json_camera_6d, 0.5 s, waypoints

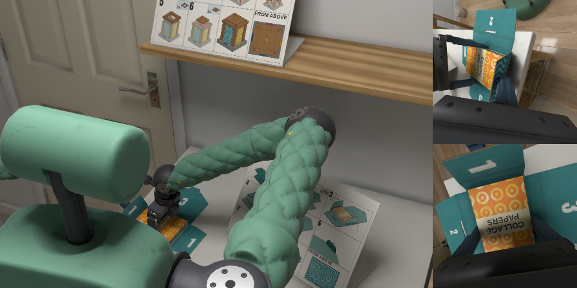R -174 253 1811, -17 72 67, 52 -52 68, 102. L -280 209 1847, 56 80 18, -65 29 70, 0. Base. Camera 2065, -5 -81 -58
{"right": {"position": [-0.174, 0.253, 1.811], "rotation": [-0.840, -0.459, 0.289, 0.517, -0.515, 0.684], "gripper": 0.102}, "left": {"position": [-0.280, 0.209, 1.847], "rotation": [-0.512, 0.517, -0.686, -0.647, 0.293, 0.704], "gripper": 0.000}, "base": [0.000, 0.000, 0.000]}

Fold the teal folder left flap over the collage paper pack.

{"right": {"position": [-0.174, 0.259, 1.815], "rotation": [-0.840, -0.457, 0.292, 0.518, -0.515, 0.683], "gripper": 0.091}, "left": {"position": [-0.246, 0.218, 1.828], "rotation": [-0.514, 0.517, -0.685, -0.645, 0.294, 0.705], "gripper": 0.000}, "base": [0.000, 0.000, 0.000]}
